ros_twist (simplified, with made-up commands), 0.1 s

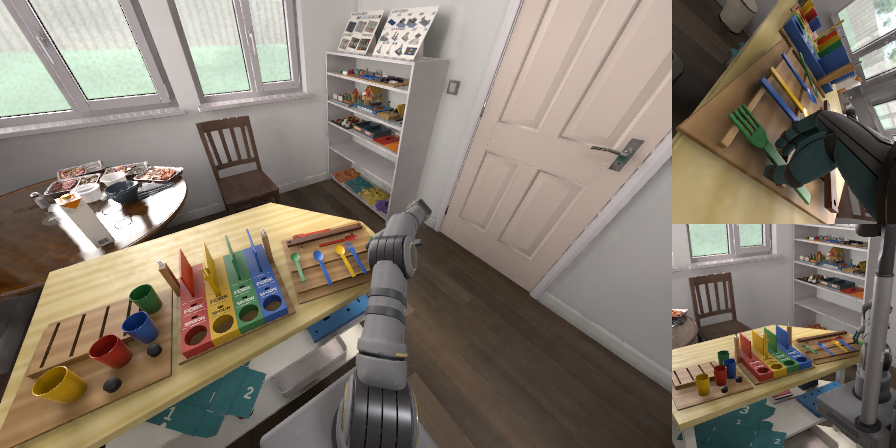R 441 -355 27, 18 -8 -98, 41 91 0, 25, tips 13 21 105, 18 58 105, 3 58 105. Base. Head -33 39. Camera 11 110 661, 65 -43 -63, -55 -83 0

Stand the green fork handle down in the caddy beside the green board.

twist: {linear: {x: 0.000, y: 0.000, z: 0.000}, angular: {x: 0.00, y: 0.00, z: 0.00}}
gripper: {position: 0.024}
thumb: {thumb_x: 0.000, thumb_y: 0.000, thumb_z: 0.000}
index: {index_x: 0.000, index_y: 0.000, index_z: 0.000}
middle: {middle_x: 0.000, middle_y: 0.000, middle_z: 0.000}
cmd_vel: {linear: {x: 0.000, y: 0.000}, angular: {z: 0.00}}
head: {pan: 0.00, tilt: 0.00}
